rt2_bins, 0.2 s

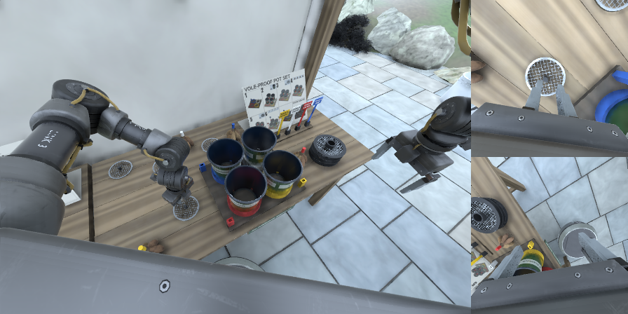R 461 -409 316, 0 0 -100, -94 -34 0, 110. L 378 268 91, 6 14 -99, 92 -40 0, 28. Base. Camera 123 11 752, 60 9 -80, 14 -99 0

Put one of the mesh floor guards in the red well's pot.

0 128 128 128 128 128 128 0 125 131 110 130 129 128 191 128 128 128
